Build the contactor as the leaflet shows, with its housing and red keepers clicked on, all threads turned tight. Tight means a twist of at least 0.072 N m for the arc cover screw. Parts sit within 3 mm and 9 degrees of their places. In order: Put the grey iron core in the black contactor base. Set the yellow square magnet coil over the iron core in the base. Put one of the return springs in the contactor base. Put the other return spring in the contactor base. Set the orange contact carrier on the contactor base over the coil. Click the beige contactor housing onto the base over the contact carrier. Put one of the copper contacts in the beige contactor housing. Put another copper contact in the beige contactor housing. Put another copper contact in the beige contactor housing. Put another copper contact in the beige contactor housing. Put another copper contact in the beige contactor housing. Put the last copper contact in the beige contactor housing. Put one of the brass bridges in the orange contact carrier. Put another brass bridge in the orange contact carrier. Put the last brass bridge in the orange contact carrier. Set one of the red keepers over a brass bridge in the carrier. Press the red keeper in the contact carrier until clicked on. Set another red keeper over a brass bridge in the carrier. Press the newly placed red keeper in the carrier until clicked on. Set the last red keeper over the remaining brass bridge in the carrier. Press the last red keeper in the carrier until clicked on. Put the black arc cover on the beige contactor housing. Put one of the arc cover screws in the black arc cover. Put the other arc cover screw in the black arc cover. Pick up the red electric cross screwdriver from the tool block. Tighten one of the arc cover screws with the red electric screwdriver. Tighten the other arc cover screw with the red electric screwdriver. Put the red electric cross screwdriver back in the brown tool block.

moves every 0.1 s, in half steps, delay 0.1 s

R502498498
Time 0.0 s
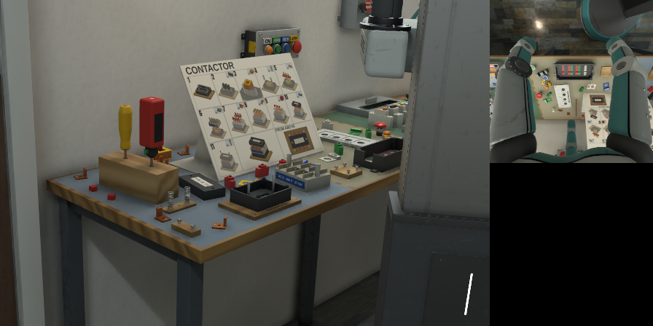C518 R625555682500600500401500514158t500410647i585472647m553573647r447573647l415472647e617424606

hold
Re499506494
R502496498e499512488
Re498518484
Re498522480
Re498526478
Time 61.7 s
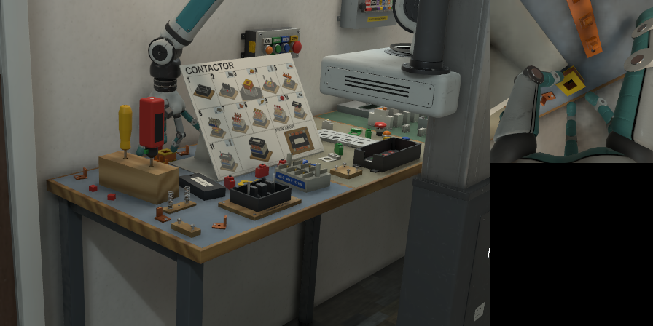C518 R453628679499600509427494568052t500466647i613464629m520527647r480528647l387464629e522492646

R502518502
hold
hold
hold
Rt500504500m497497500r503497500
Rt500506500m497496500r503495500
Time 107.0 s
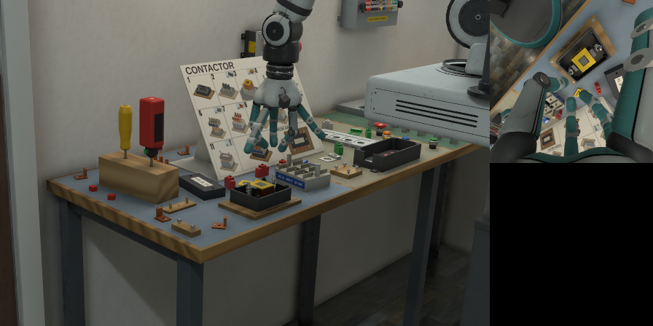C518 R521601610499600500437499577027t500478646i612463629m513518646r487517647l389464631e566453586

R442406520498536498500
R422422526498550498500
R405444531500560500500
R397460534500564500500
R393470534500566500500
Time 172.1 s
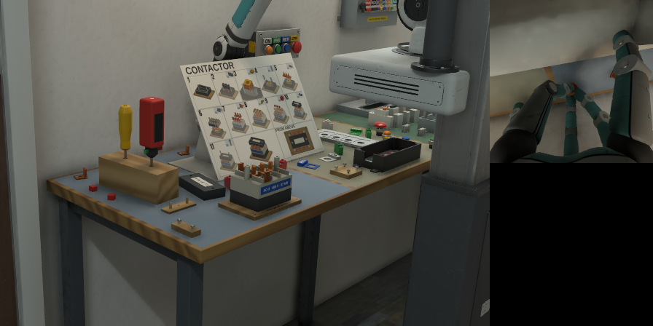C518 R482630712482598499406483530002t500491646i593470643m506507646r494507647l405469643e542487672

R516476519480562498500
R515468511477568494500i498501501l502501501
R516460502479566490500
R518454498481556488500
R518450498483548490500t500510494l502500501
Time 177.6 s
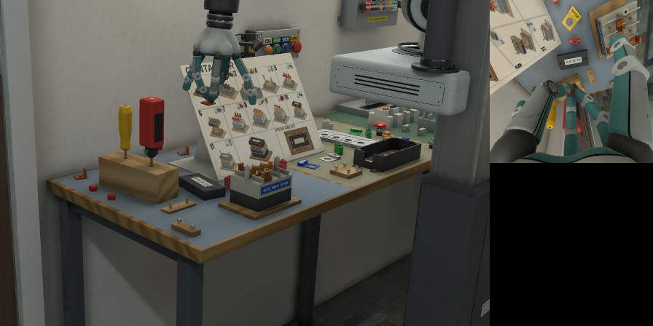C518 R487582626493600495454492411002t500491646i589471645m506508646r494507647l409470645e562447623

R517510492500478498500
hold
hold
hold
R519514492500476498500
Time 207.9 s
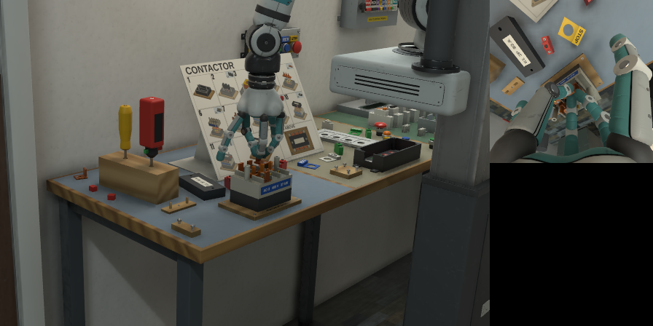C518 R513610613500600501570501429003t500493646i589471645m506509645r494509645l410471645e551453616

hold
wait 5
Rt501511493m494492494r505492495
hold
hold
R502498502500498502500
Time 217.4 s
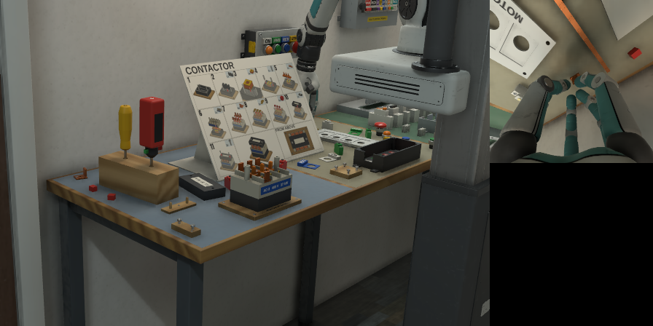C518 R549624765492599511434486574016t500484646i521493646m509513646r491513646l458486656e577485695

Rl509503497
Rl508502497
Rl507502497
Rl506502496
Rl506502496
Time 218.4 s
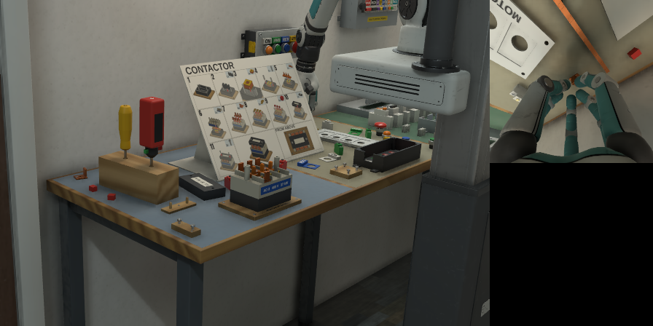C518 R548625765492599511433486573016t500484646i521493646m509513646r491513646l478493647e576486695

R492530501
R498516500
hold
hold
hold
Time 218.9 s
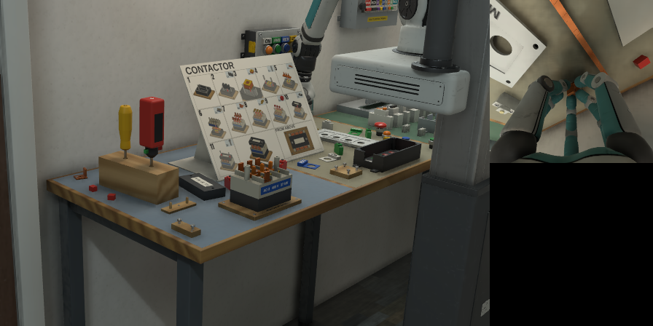C518 R546632765492599510431487571016t500484646i521493646m509513646r491513646l479493646e574492697

hold
Rt500507499m497495498r504495498
hold
Rt500508498m497495497r504495497
Rt500509496m496495497r504495497
Rt500509497r504495497
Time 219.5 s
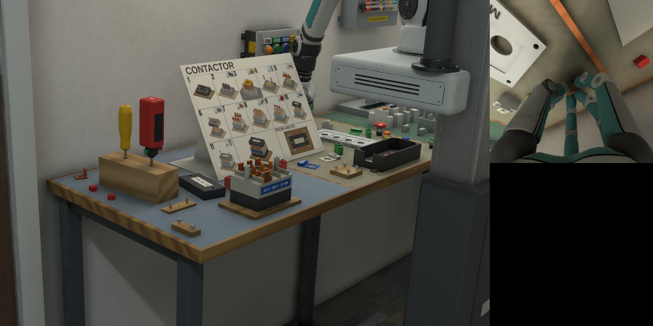C518 R546632765492599511431487571006t500490646i521493646m507509645r493509645l479493646e574491697

Rr504495497
Rt500509496
Rt500510495m496495497r504494496
hold
hold
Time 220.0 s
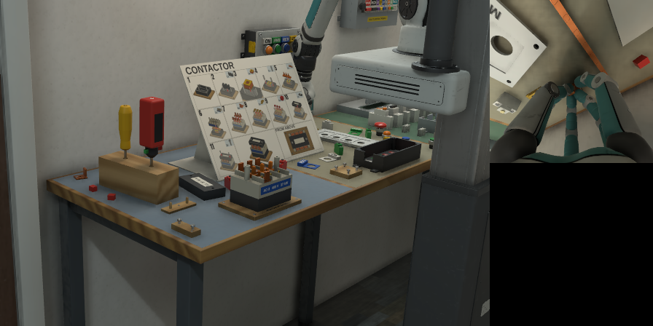C518 R546632765492599511431487571004t500493646i521493646m507510645r494510645l479493646e574491697

R500492500m496494496
R500486500
R504476498
R507470493
R516470482
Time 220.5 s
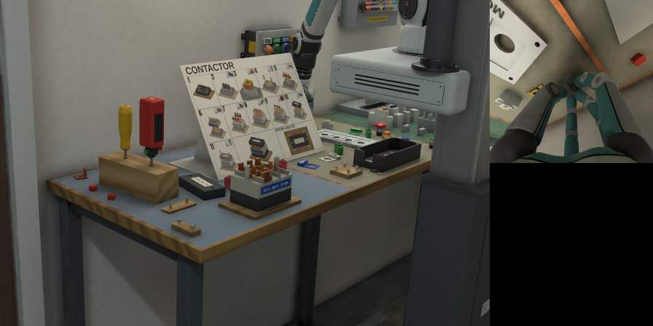C518 R546629765492599511431486571004t500493646i521493646m507510645r494510645l479493646e575490696

R522474478
R516484482
hold
R502498498
hold
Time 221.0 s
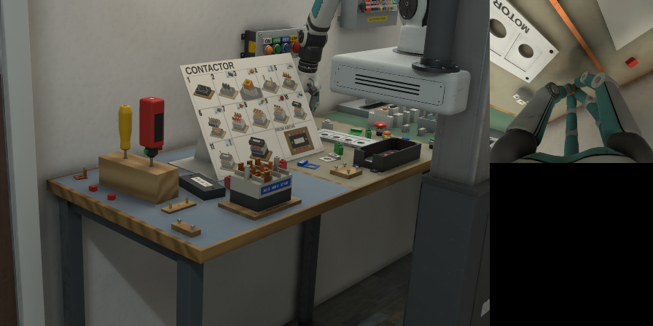C518 R550624762491599511431486571004t500493646i521493646m507510645r494510645l479493646e577483694

R502492500t500501499i530491507m501500500r499500500l470491507
R506468501t500506496i588472486m498497498r502497498l412472486
R517444508t500511493i576475487m495493495r505493495l424475487
R549446525t500512492i542486486m494491494r506491494l458486486
R579464530i505498497l495498497
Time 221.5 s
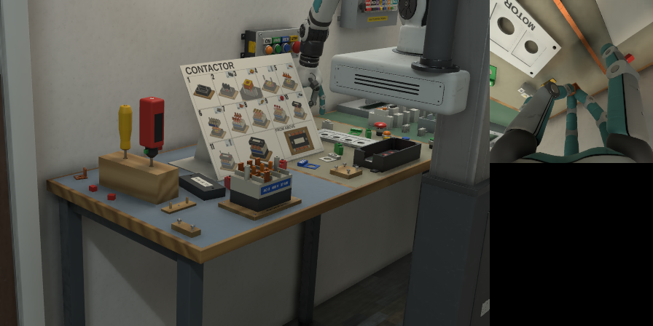C518 R551618763491599511431486571005t500494646i590471645m507511645r494510645l411471645e578480692

R585476488i494502503l505502503
R574480431i493502504m495492495r505492495
R563478399i494502503l505502503
R562478396
R562480398
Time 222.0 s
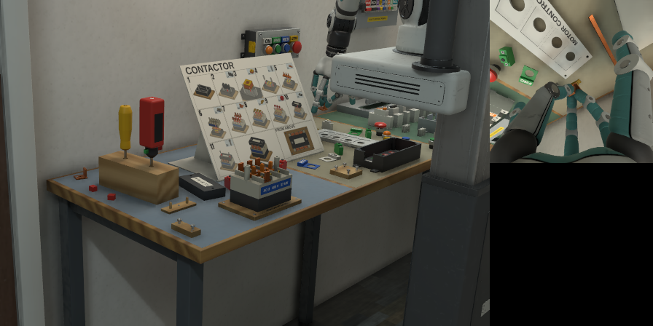C518 R571611754491599511431486571004t500494645i592470644m507510645r494510645l407470643e589468686

R562482398t500511493l502501501
R562482398
R552482398
R504484401
R455488404498500498500
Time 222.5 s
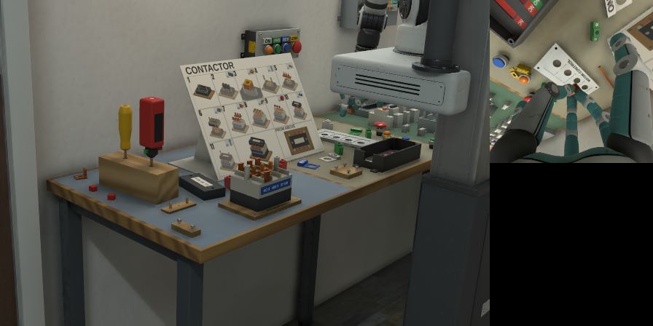C518 R587606727491599511431486571004t500494645i590471644m507510645r494510645l410471645e597454673

R425492409498498496500
R417494412
R417492414496498498500
R419492413
R417492414496500498500
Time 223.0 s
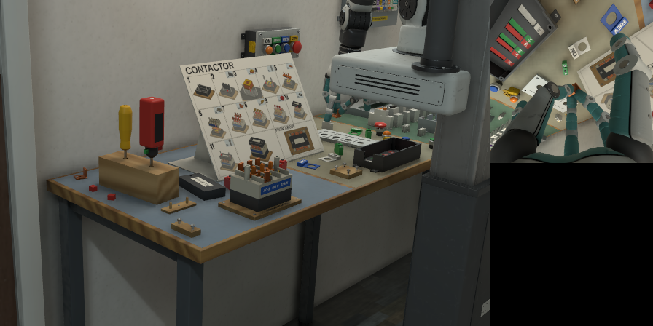C518 R567604700494599509430489570004t500494645i590471644m507510645r494510645l410471645e585447658

R417492414
R417492414498498500500
R417492414496498500500
R417492414
R417492414496500498500
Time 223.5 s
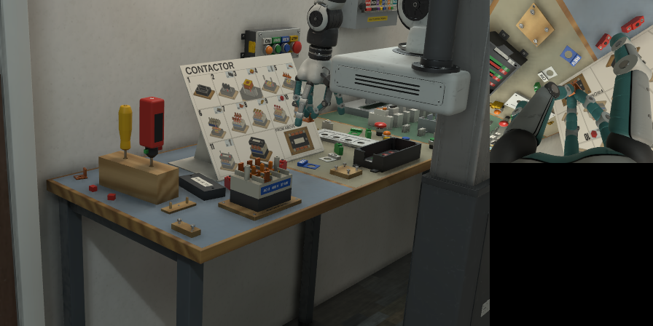C518 R547602679495600508429491570004t500494645i590471644m507510645r494510645l410471645e576445647

R417492412
R419494411496498498500
R437494406
R456496398496498500500
R481496387
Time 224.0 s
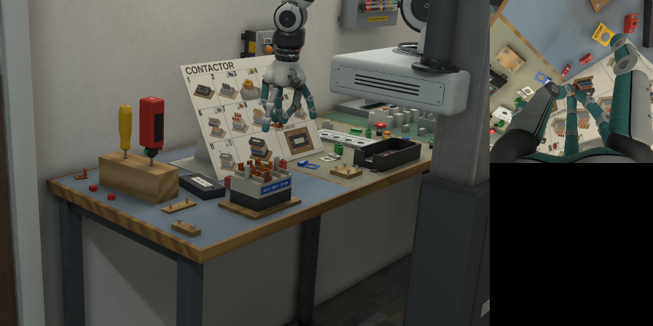C518 R527601654497600506429494570004t500494645i590471644m507510645r494510645l410471645e567445635

R499496382496500500500
R507498381
R507498381496500498500
R508498379
R507502383
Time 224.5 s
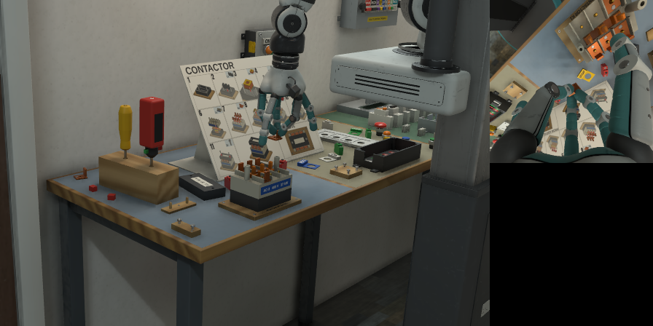C518 R525600623498600505428495569004t500494645i590471644m507510645r494510645l410471645e567444620

R506516401496498498500
R505532425t500510494i499500501m494492495r505491494l501500500
R502544460
R499544486
R500526500
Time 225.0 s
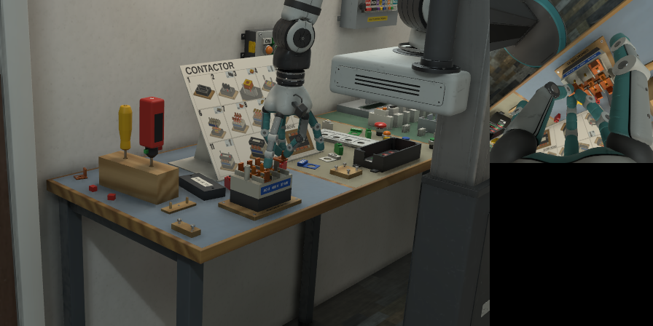C518 R527607600499600503427497569004t500494646i590471645m507510645r494510645l411471645e561448608

R500508502
hold
hold
hold
hold
hold
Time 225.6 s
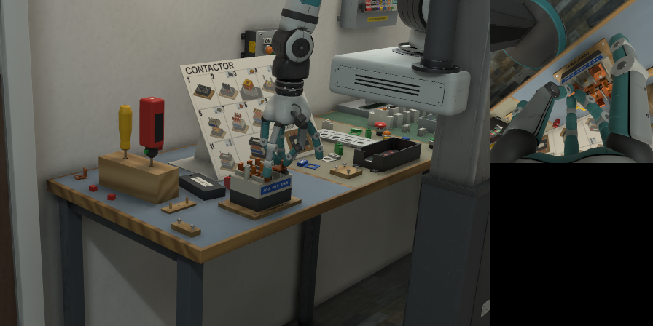C518 R526610600499600503427498569004t500494646i589471645m507510645r494510645l411471645e557451607

hold
hold
hold
R502498502
R502498504
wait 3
R502500502500496500500
R504500502498494498500
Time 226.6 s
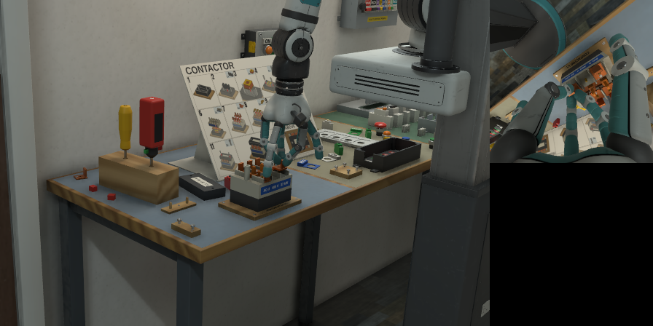C518 R526610600499600503427498569004t500494646i589471645m507510645r494510645l411471645e557450607

R504504502
R502508502
R500512502
R500514502
R502510502
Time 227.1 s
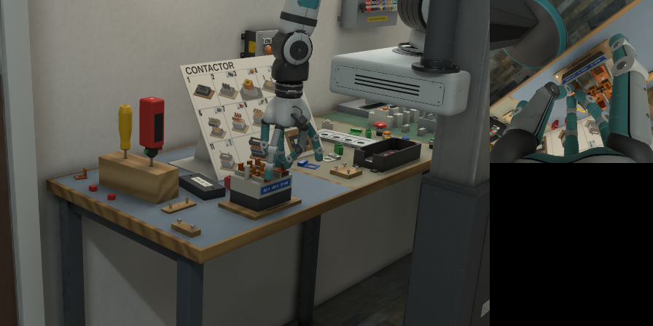C518 R527612600500600502426499567004t500494646i589471645m507510645r494510645l411471645e555452607

hold
hold
Rt500508495m496494496r504493496
Rt500503499m499498499r501498499
Rt500499500m500501500r500501500
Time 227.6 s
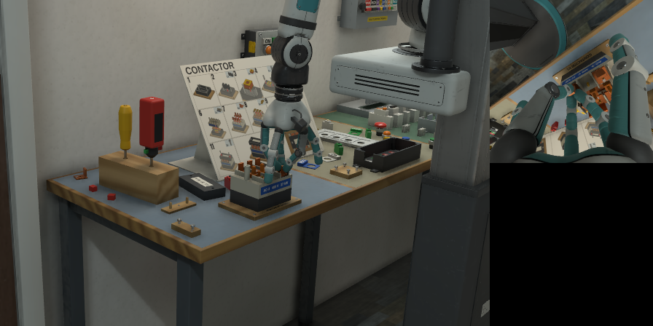C518 R527614600500600502426499567004t500493646i589471645m507510645r494510645l411471645e554453607

hold
Rt500500499m500501499r499500499
Rt500499499m501501499r499501499
Rt500497500i502500499m502502500r498502500l498499499
Rt500495500r497504501
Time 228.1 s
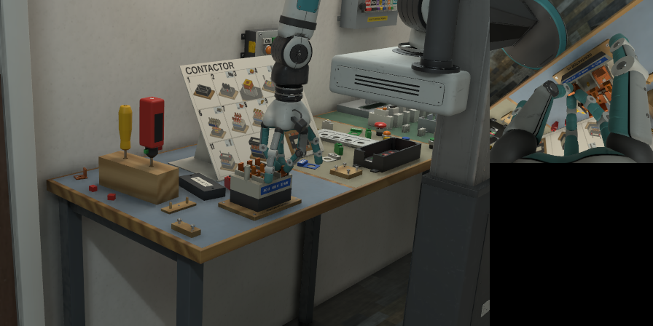C518 R527614600500600502426499567008t500491646i589471645m508511645r493511645l411471645e554453607

Rt500497500
Rm499500500r497505501
R502496502m499499500r497505501
R502474502r496506502
R499450506500498500500
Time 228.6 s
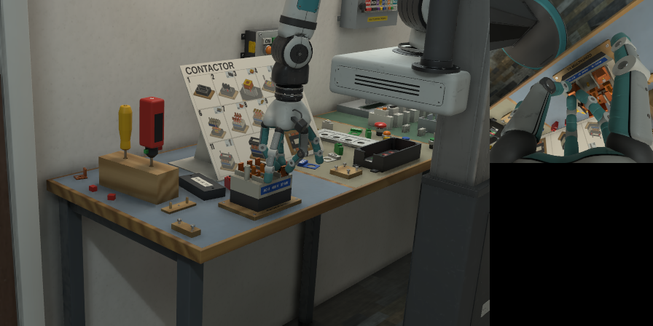C518 R527613600500600502426499567013t500487646i591471645m508513645r491513644l409471644e556451607

R483448530496494504500t500498500i507497496r499501501l493498496
R465460558495490507500t500496501i513495492m501501501r501499501l488496493
R453476579493486507500i514495491r501498501l487496492
R448486587493484507500i513496491r501497500l487496491
R447492592493484509500t500499500i510497492m501501501r501498500l489497492
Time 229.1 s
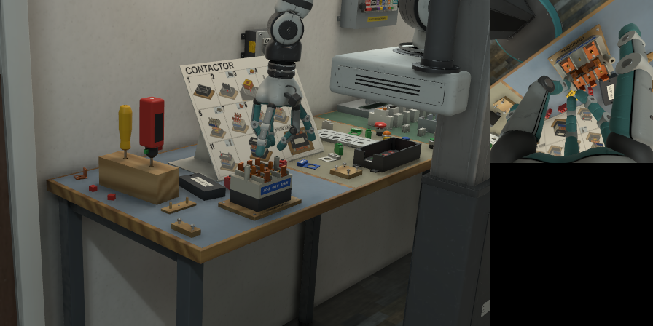C518 R520603611496600498421498562018t500484647i602466638m509513646r489516646l399467638e562447616

R448492589493482511500l493498495
R448492587495482511500l496498496
R452494583495484511500i502500498
R462494566495488509500
R474494547497492506500
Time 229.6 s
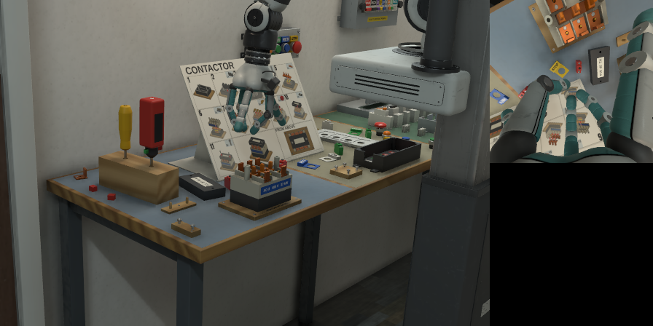C518 R505601634489599489413495549018t500483647i612464630m509514647r490514646l390464632e559449630

R486496523500494504500i503499497l498500498
R497498508
Rl495499496
hold
Ri502499498
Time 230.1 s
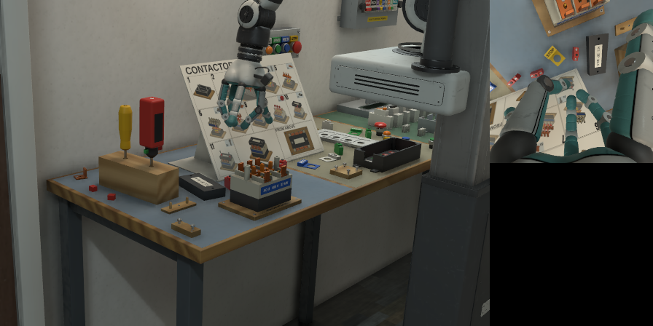C518 R501600641486598488411493546018t500483647i612464630m509514647r490514646l392465634e558450634

hold
R504498498i501499499
Rl498499498
hold
hold
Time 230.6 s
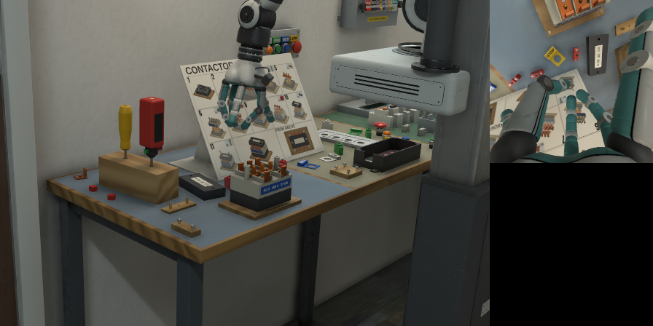C518 R501600640486598488411493546018t500483647i613463629m509514647r490514646l388464630e558450634

B500501500
B498505500
B497510500
B495516500
B494522500
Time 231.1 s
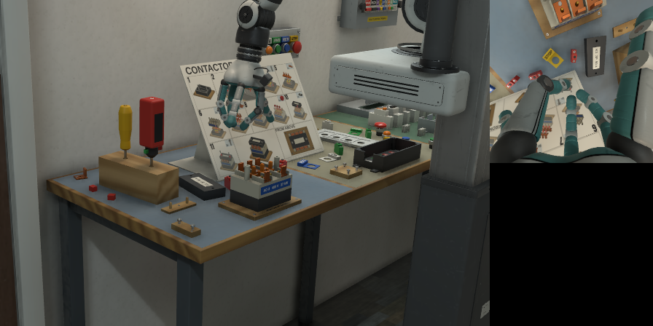C518 R500600638486598488411493546018t500483647i613463629m509514647r490514646l387463629e557450632

B492527500
B491531500
B489535500
B488539500
B487543500
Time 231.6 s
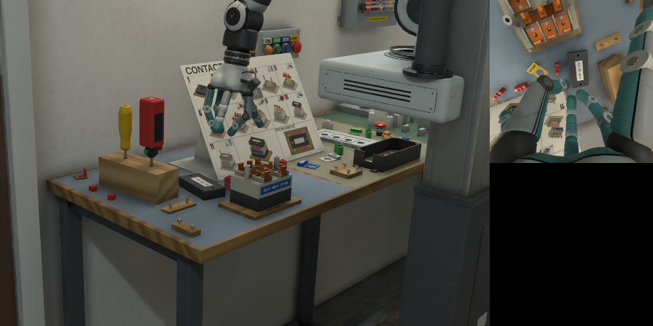C518 R492600623486598488411493546018t500483647i613463629m509514647r490514646l387463629e550450618

B486546500
B485549500
B485551499
B484552499
B484553500
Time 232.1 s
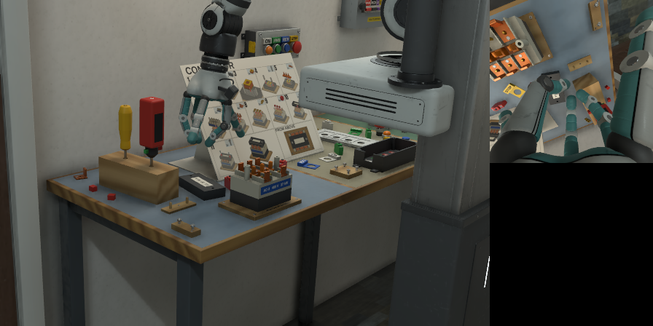C518 R480600598486598488411493546018t500483647i613463629m509514647r490514646l387463629e538450594

B484554500
B484554500
B484553500
B484552500
B484551500
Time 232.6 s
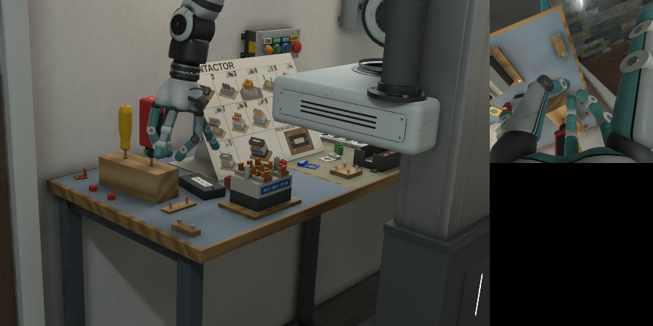C518 R465600569486598488411493546018t500483647i613463629m509514647r490514646l387463629e522450562

B485549500
B487545500
B488542500
B488538500
B489534500
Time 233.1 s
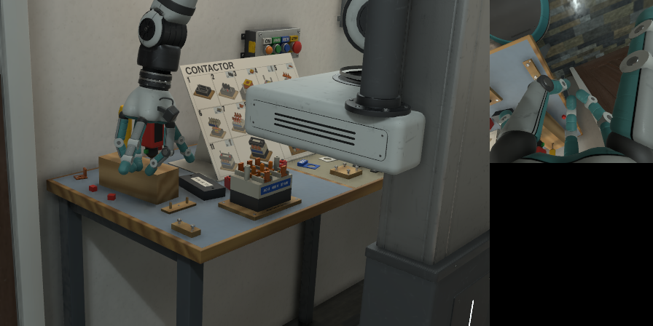C518 R455600548486598488411493546018t500483647i613463629m509514647r490514646l387463629e513450543

B491530500
B493526500
B494520500
B496514500
R504498502 B497509500
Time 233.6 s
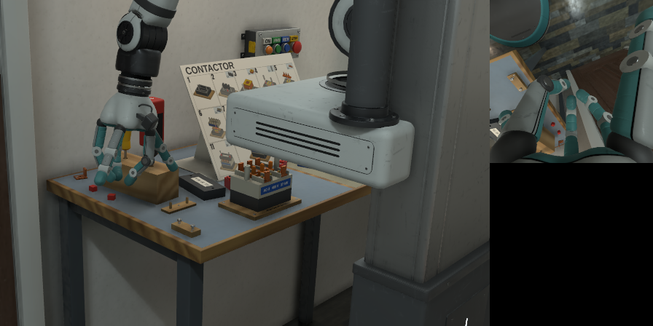C518 R448600535486598488411493546018t500483647i613463629m509514647r490514646l387463629e506450529

hold
hold
hold
hold
hold
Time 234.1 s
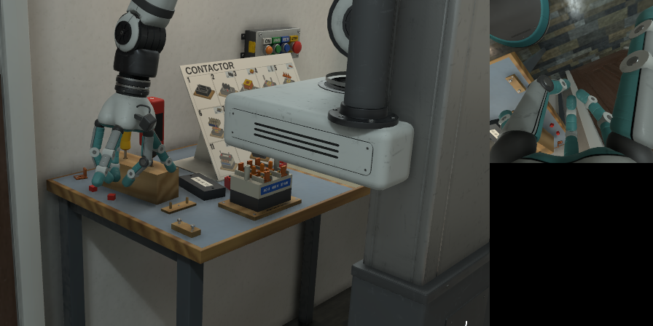C518 R448600534486598488411493546018t500483647i613463629m509514647r490514646l387463629e505450527

R487500527498496504500
R468502559497490506500
R454506587493486509500
R445506600493482513500
R442506606493482515500
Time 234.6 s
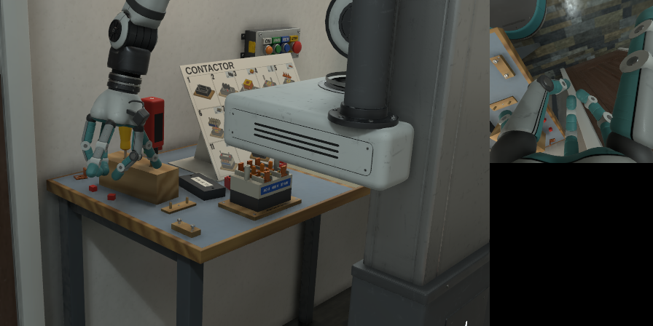C518 R440601547482597483408490539018t500483647i613463629m509514647r490514646l387463629e501454533

R442504604495482515500
R442504604495482515500
R440506604495484515500
R440506606495484515500
R442506604495484515500
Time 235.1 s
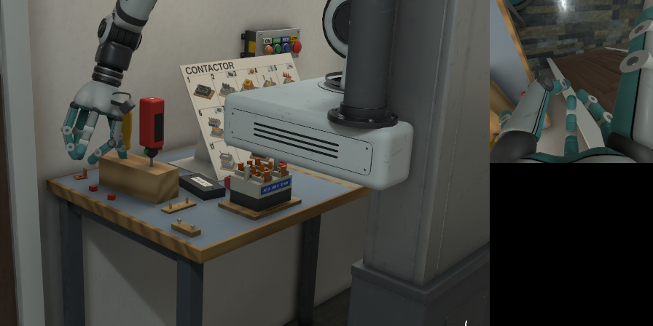C518 R421604578473592473405479522018t500483647i613463629m509514647r490514646l387463629e493471554

R442506604496484517500
R442506604496484517500
R445508600498486516500
R449512591498486516500
R460526568499490512500
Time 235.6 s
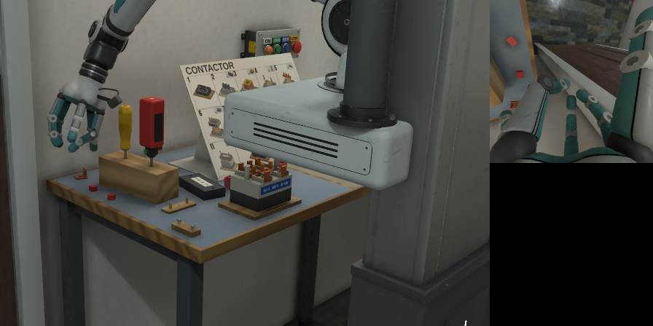C518 R406606603467587465406468511018t500483647i613463629m509514647r490514646l387463629e489489567

R478544542499496508500
R490536517500498504500
R498514504
hold
hold
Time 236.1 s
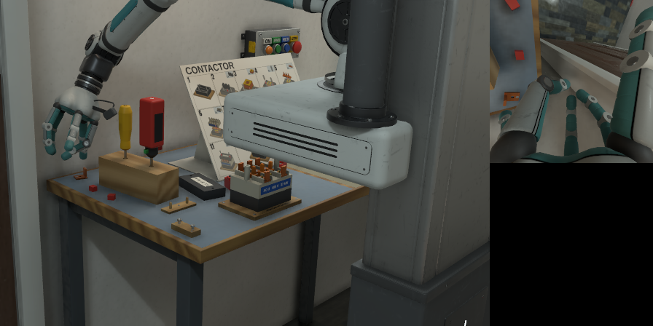C518 R401613611464586463407464507018t500483647i613463629m509514647r490514646l387463629e487507573

hold
R504510520
R503522536
R503528532
R504526518
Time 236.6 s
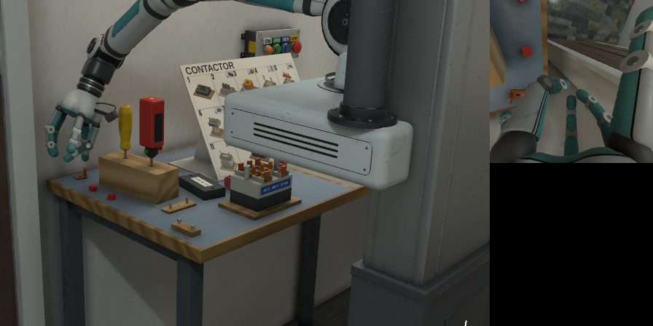C518 R401617615464586463407464507018t500483647i613463629m509514647r490514646l387463629e487512575

R503522506
R502520500
R502520498
R504520498
R501512490
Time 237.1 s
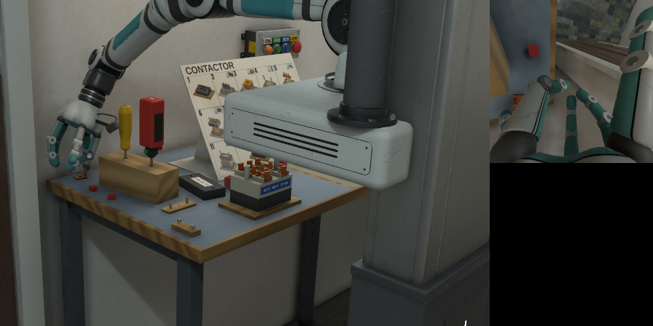C518 R401623617464586463407464507018t500483647i613463629m509514647r490514646l387463629e487521576

R498502480
R496496474l499500499
R496496474l499500499
R497498474l501500501
R497498474
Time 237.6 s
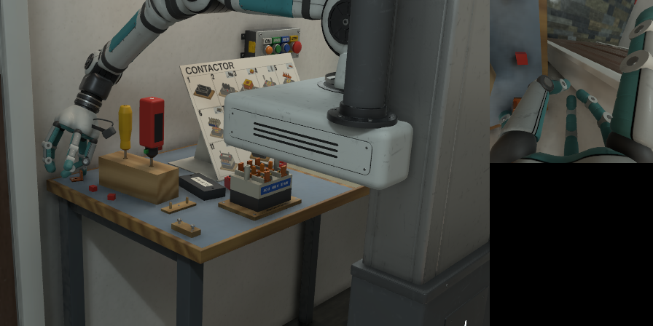C518 R400624611464586463407464507018t500483647i613463629m509514647r490514646l387463629e486518574

R497498474l499499499
R496496476l499500499
R499486488l499500499
R502476498l501501501
R504470502
